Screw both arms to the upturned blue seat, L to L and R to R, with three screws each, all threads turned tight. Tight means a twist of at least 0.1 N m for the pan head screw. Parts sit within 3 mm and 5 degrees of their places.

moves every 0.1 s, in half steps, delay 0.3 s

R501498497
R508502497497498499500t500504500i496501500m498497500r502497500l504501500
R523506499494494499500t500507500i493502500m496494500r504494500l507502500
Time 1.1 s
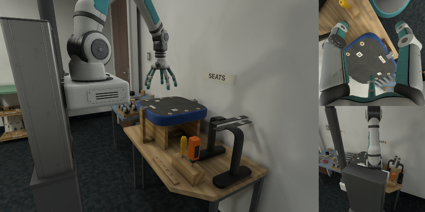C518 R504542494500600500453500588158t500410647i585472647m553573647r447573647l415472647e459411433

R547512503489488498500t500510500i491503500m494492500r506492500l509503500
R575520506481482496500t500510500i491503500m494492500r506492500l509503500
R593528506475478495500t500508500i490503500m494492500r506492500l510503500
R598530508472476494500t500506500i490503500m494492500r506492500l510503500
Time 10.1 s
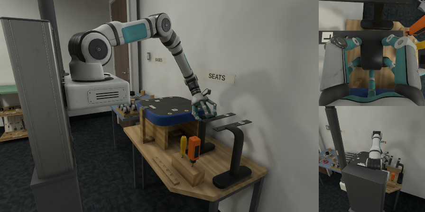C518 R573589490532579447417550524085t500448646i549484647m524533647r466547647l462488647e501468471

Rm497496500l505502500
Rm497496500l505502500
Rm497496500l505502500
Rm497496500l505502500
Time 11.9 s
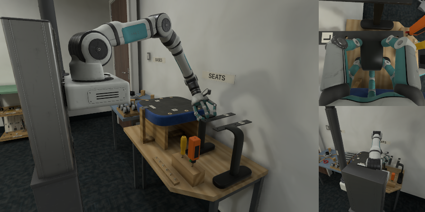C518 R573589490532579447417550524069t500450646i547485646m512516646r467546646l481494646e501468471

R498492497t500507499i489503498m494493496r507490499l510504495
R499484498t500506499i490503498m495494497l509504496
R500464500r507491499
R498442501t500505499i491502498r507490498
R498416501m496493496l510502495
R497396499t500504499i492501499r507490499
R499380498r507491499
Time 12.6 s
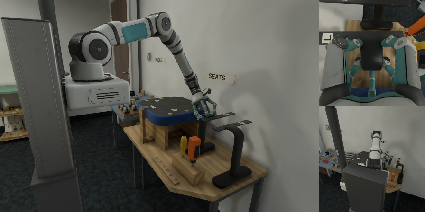C518 R573586490532578447417550524069t500451646i546486646m512518646r467546647l480495647e501466470

R499374498
R499372498
R499372498
R499372498
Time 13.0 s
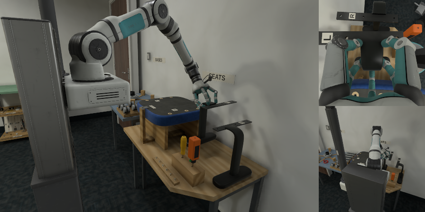C518 R573566490532579447417550524069t500451646i546486646m512518647r467546646l480494647e496453466

R499376498
R499388498
R499406498
R499430498
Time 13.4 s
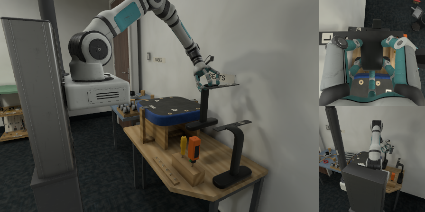C518 R572537490532579447417550524069t500451646i546486646m513518647r467546646l481494647e489437458

R501454497m496494497l509503496
R499472496
R498486497
hold
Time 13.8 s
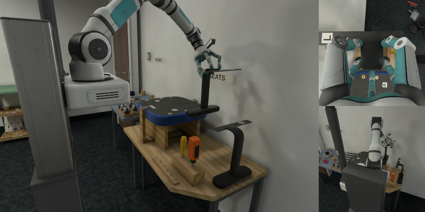C518 R573520491532579447417550524069t500451646i546486646m513518646r467546646l481495647e486433455

hold
R498496497503500501500
hold
hold
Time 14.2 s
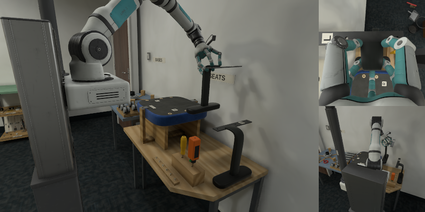C518 R573518491532578447417550524069t500451646i546486646m513518647r468546646l480495647e486433455

B500501500
B500506500
B500513500
B501520500
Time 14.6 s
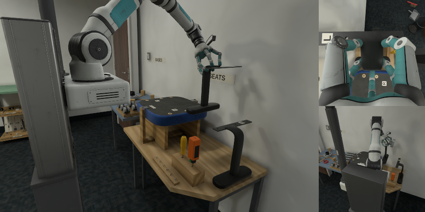C518 R573518490532579447417550525069t500451646i546486646m513518647r468546646l480495647e485432455

B501526500
Ri492502498r506492499l510502495 B501532500
B501538500
B501544500
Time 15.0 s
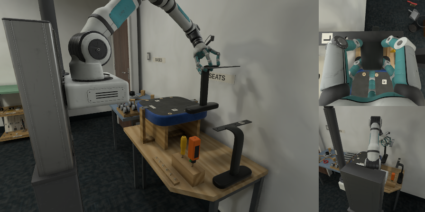C518 R571518494532579447417550525069t500451646i546486646m513518647r468546646l480495647e483432459

B501549500
B501553500
B502557500
B502560499
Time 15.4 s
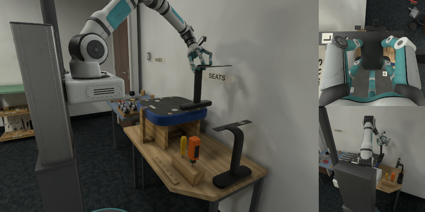C518 R562518511532579447417550525069t500451646i546486646m513518647r468546646l480495647e474432478

B502563499
R499494498 B501566500
B502568500
B502568500
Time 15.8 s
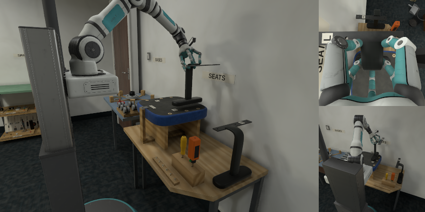C518 R553518530532579447417550525069t500451646i546486646m513518647r468546646l480495647e466432495

Ri493503499m496492496r507492499 B502568500
B501568500
B502567500
Rm496493497 B502565500
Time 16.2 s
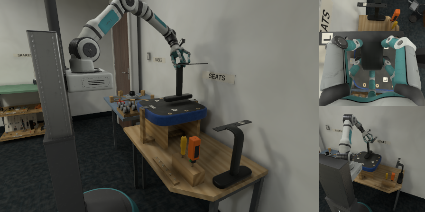C518 R540518556532579447417550525069t500451646i546486646m513518647r468546646l480495647e453432521

B502563500
Ri492502499m496493496 B501560499
Rm495492495 B501557499
B502552500
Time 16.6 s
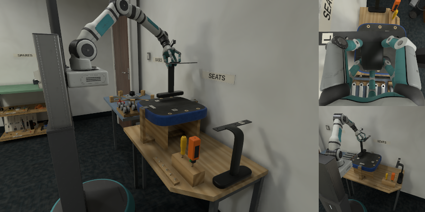C518 R527518582532579447417550525069t500451646i547486646m513518647r468546646l480495647e440432547

Rm496493496 B502548500
B501542500
B501537500
B501531500
